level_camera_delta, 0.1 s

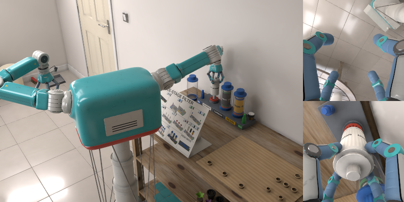R 382 1059 1984, 1 100 1, 82 0 -57, 50, tips 0 -31 122, 31 0 122, 0 32 122, -32 0 122. L -626 913 1649, 0 100 0, 96 0 29, 80, tips 0 46 123, 47 0 123, 0 -47 123, -46 0 123. Base. Camera 1259, -2 52 86, 100 5 0

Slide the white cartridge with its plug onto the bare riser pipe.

R500524501500500500485t500520492i471500487m500470487r529500487 Lt500499500i500500500m500500500r500500500 B500500500
